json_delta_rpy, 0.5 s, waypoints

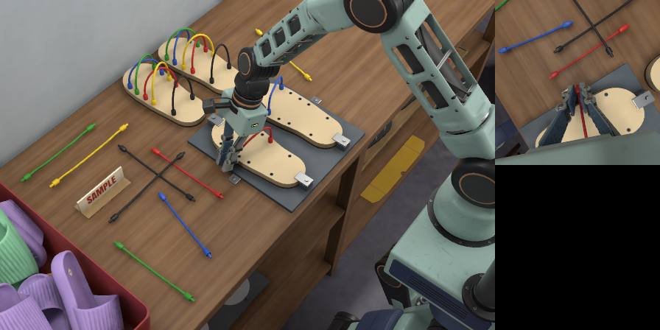R 538 120 41, 9 29 -95, 95 -31 0, 10. Base. Camera -46 761 1191, 38 -46 -80, -77 -63 0

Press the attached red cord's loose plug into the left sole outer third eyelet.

{"arm": {"position": {"x": -2.9, "y": -10.2, "z": 43.2}, "rotation": {"roll": -32.2, "pitch": 9.2, "yaw": -0.2}, "grip": 0.00}, "base": {"forward": -0.1, "left": 0.0, "turn_left": 0.0}}
